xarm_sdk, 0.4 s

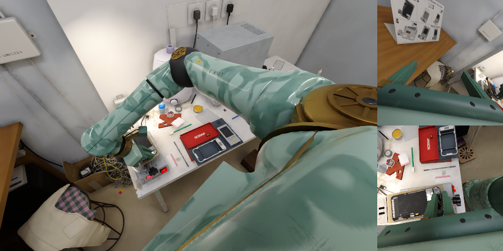R 411 -165 129, -9 -50 -86, -98 19 0, 13. L 239 457 247, 91 -6 -41, 10 -93 36, 110. Base. Head -46 51. Camera 105 -54 656, 43 -45 -78, -72 -69 0
right.set_servo_cartesian([410.6, -164.8, 128.7, -179.9, -30.4, -100.9])
right.set_gripper_position(101)
left.set_servo_cartesian([239.0, 457.1, 246.9, 138.7, -57.1, 42.6])
left.set_gripper_position(850)
base.move(0.0, 0.0, 0.0)
head.move(-46.2, 51.3)

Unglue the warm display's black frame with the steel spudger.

right.set_servo_cartesian([409.8, -164.4, 121.1, -180.4, -30.1, -100.7])
left.set_servo_cartesian([238.8, 456.8, 247.1, 138.7, -57.1, 42.6])
